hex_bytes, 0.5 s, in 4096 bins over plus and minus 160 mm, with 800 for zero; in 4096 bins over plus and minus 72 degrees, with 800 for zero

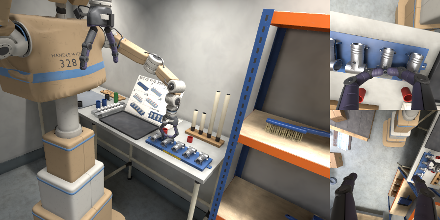R -179 129 631, 0 100 0, 39 0 92, 126, tips 0 -74 146, 0 74 147. L 82 611 1041, -1 100 0, -91 -1 41, 5, tips 0 12 129, 0 -10 130. Base. Camera 670, 4 39 92, 99 -10 0

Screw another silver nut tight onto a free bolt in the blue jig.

8008008008008008000008008008008008008007FD805877800800800FFF800800800800800800800800800
